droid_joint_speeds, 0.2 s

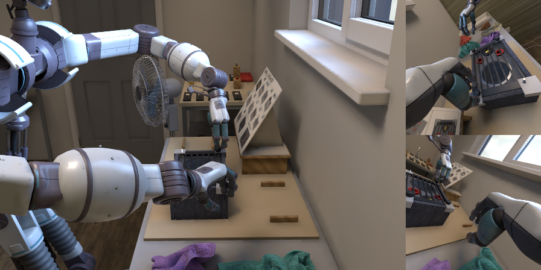R joints 88 76 -99 113 129 -11 -55, 631 -267 1036, 32 35 -88, 59 66 47, 36, tips 21 29 153, 34 86 155, 9 86 154. L joints 102 56 -107 104 111 -42 -40, 633 167 1022, 0 -2 -100, -25 97 -2, 28, tips 21 -34 153, 34 -82 155, 9 -82 155. Torso joints 551. Base. Camera 607 -1193 1588, -2 93 -37, 100 1 -3

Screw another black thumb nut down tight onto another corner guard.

[0.01, 0.00, -0.01, 0.00, -0.01, 0.00, 0.01, 0.69, 0.000, 0.000, 0.000, 0.000, 0.000, 0.000, 0.000, 0.000, 0.000, 0.25, 0.08, -0.33, 0.32, -0.95, 0.42, 1.57, 0.77, 0.000, 0.000, 0.000, 0.000, 0.000, 0.000, 0.000, 0.000, 0.000, 0.001, 0.000, 0.000, 0.00]
